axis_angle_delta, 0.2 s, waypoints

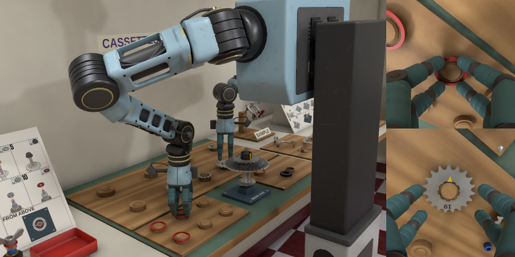R 412 -187 60, 0 0 -100, -58 81 0, 63, tips 19 -39 131, 19 40 131, -19 39 131, -19 -39 131. L 282 182 26, 0 0 -100, 58 -82 0, 14, tips 19 15 130, 19 -15 131, -19 -15 131, -19 15 131. Base. Camera -427 887 530, 66 -71 -27, -74 -67 -4

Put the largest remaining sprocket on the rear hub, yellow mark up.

right position: 0.0 0.0 0.0; gripper: 6.3; thumb: 0.0 0.0 0.0; index: 0.0 0.0 0.0; middle: 0.0 0.0 0.0; ring: 0.0 0.0 0.0
left position: -0.1 -0.1 1.0; rotation: 0.73 -0.14 -0.66 0.1; gripper: 0.0; thumb: -0.1 -0.8 -0.3; index: 0.0 1.3 -0.6; middle: 0.0 1.4 -0.6; ring: 0.0 -1.3 -0.6
base: 0.0 0.0 0.0
